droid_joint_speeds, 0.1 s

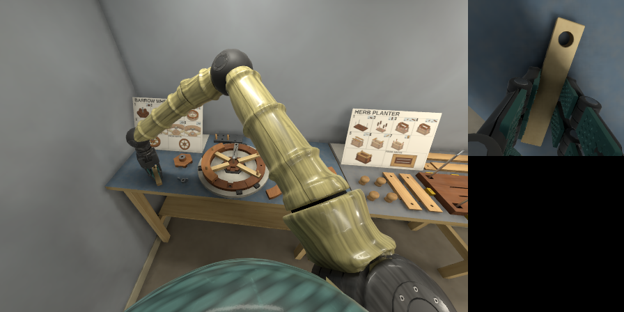R joints 112 3 45 83 -57 -54 -125, 792 101 7, 0 0 -100, 9 -100 0, 23. Torso joints 650. Base. Head -24 43. Camera 126 -34 646, 67 -30 -68, -41 -91 0

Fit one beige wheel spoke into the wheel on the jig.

[0.16, 0.04, 0.06, 0.05, 0.10, -0.12, -0.04, 1.00, -0.001, 0.000, 0.000, 0.00, 0.00, 0.00]
